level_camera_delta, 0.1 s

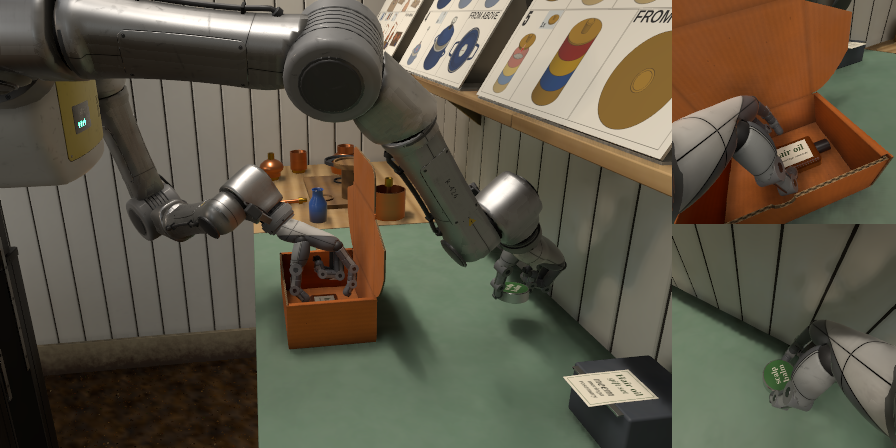R 303 445 883, -16 93 34, 95 5 31, 31, tips 13 16 134, 17 79 135, 7 47 75, -11 43 67. L -23 469 911, 14 92 -36, -99 9 -14, 38, tips 13 -14 129, 16 -88 129, 7 -47 72, -11 -46 64. Base. Camera 1304, 0 35 94, 100 1 0

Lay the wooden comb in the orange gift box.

R464490462499497504485t502524496i503478495m500500497r500500497 L498463504500501501501t500501500i500499502m500500506r500502505 B500500500
